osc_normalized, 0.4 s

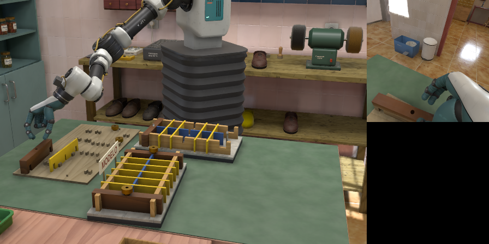R 318 -783 91, 36 -25 -90, -56 -83 0, 30, tips 15 24 124, 24 70 126, 6 69 125, -10 40 66, -22 39 60. Base. Camera 1788 -937 640, -86 39 -34, 42 91 0

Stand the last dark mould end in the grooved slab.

[-0.004, 0.002, -0.156, 0.000, 0.000, 0.000, 0.36, 0.000, 0.000, 0.000, 0.000, 0.000, 0.000, 0.000, 0.000, 0.000, 0.000, 0.000, 0.000, 0.000, 0.000, 0.000, 0.000, 0.000, 0.000]
